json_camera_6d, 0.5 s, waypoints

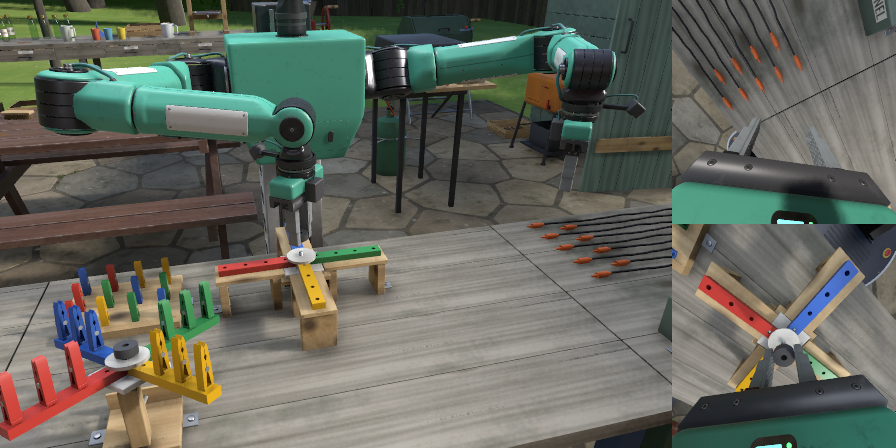R -66 19 929, 2 89 45, 45 -41 80, 29. L 457 -91 1006, 1 89 45, -42 41 -81, 68. Base. Camera 566, -1 -90 -44
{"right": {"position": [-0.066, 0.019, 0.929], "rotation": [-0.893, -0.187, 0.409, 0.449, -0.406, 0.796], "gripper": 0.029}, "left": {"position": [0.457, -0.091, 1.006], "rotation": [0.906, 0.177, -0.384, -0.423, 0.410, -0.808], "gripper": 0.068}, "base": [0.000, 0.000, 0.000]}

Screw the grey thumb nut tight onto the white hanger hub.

{"right": {"position": [-0.066, 0.043, 0.940], "rotation": [-0.893, -0.188, 0.409, 0.450, -0.406, 0.796], "gripper": 0.000}, "left": {"position": [0.457, -0.091, 1.006], "rotation": [0.906, 0.177, -0.384, -0.423, 0.410, -0.808], "gripper": 0.068}, "base": [0.000, 0.000, 0.000]}
